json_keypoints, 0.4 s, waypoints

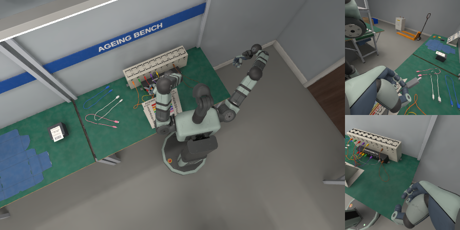R 446 -427 1153, -57 43 -71, 82 18 -55, 10, tips 15 24 91, 14 56 92, 5 36 62, -8 34 55. L 373 257 1182, 43 63 -64, 90 -30 31, 0, tips 14 -30 91, 16 -43 91, 5 -37 53, -8 -36 48. Base. Camera -251 247 2523, 29 -8 -95, -21 -98 2
{"right": {"points": [514.0, -478.6, 1238.1, 434.0, -430.1, 1161.5, 458.4, -424.7, 1145.3], "thumb": [14.7, 23.7, 90.7], "index": [14.3, 55.6, 92.1], "middle": [5.3, 36.4, 62.2], "ring": [-8.2, 33.9, 55.4]}, "left": {"points": [321.7, 180.8, 1258.9, 382.5, 253.9, 1185.0, 364.5, 259.9, 1178.8], "thumb": [13.7, -29.5, 90.7], "index": [16.0, -42.9, 91.5], "middle": [5.2, -37.3, 52.9], "ring": [-8.4, -35.8, 47.6]}, "base": [0.0, 0.0, 0.000]}

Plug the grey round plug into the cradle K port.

{"right": {"points": [514.1, -478.5, 1238.1, 434.2, -430.1, 1161.4, 458.4, -424.7, 1145.3], "index": [14.2, 55.3, 92.1], "middle": [5.0, 36.2, 61.9], "ring": [-8.2, 34.0, 55.1]}, "left": {"points": [315.4, 174.4, 1266.4, 376.8, 247.6, 1193.0, 358.8, 253.5, 1186.6], "thumb": [14.8, -35.0, 87.8], "index": [16.5, -38.0, 88.5], "middle": [5.1, -37.4, 52.9], "ring": [-8.4, -36.6, 47.7]}, "base": [-0.1, -0.2, 0.000]}
